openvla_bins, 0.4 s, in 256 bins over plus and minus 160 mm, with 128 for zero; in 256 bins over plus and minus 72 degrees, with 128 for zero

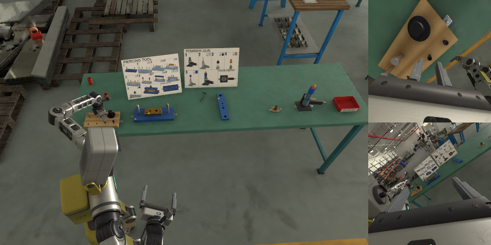R -98 281 1071, 4 -65 76, 93 31 22, 110. L -559 -30 1843, 0 61 79, 55 66 -51, 32. Base. Camera 1518, -1 -61 -79

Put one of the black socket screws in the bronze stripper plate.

128 128 128 128 128 128 255 129 133 136 128 128 128 57 128 128 128
